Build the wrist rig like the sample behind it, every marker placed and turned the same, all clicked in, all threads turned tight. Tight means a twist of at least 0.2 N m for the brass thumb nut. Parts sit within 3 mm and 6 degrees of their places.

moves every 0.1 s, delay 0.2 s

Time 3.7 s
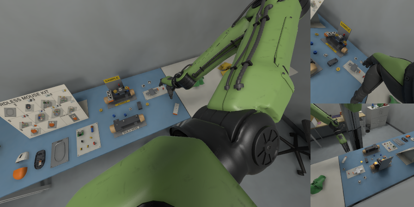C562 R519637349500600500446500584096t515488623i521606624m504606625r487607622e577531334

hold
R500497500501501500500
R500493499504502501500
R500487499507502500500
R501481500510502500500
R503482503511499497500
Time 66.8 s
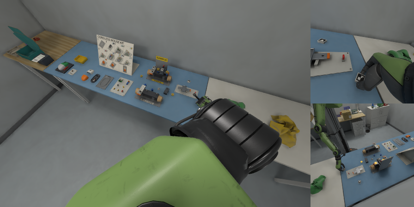C562 R601708368487597521585500552013t515527625i515566627m506543574r490540566e584614288

Rt502520494i503481493m500500497r500500497
Rt502521494i503480493m500500497r500500497
Rm500500497r500500497
R500497500t501520494m500500497r500500497
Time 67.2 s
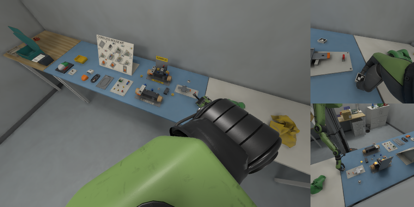C562 R601708368487597521585500552012t515527624i515564625m507544571r490540563e584615288

R500491500501499499500m500500497r500501497
R501480501502499498500
R502470502503501498500t501514496i502486496m500500497r500501497
R503466505504506498500t501509498i501491498m500500497
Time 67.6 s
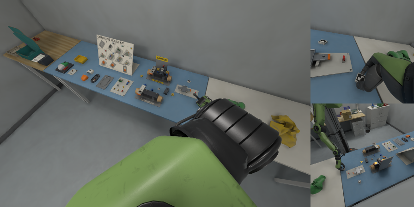C562 R601705368488597522585499553012t515527624i515564625m507544567r490541559e585614286

R504470511505512498500m500500497r500501498
R504478515505517499500m500501498
R504486517504520500500r500501499
R503491516503520501500
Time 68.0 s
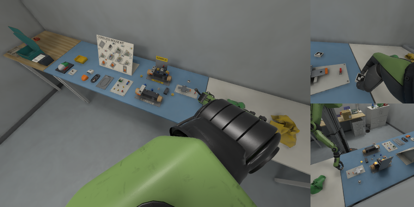C561 R603692372493596529590494542013t515527624i515565626m507544564r490542556e592607286

R503492514503520501500
R502491512502519501500
R500491510502519501500
R498491509502520502500
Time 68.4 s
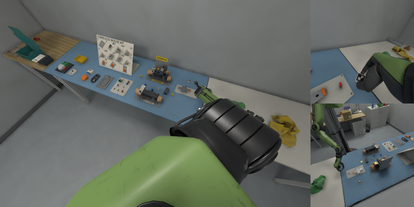C562 R604689378502594534599493514013t515527624i515565626m507545563r490543555e587610292

R496491508502520502500
R494490507501519502500
R492489506501519502500
R490489504501520502500
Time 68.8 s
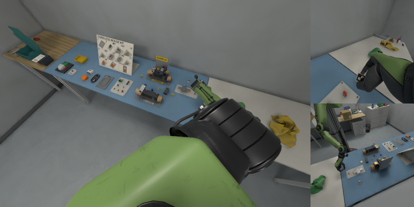C562 R603684382510593535598496483013t515527624i515565626m507545563r490543555e578611302

R488488504500520502500
R485487503499520502500
R483486503499519503500
R481485502499519503500
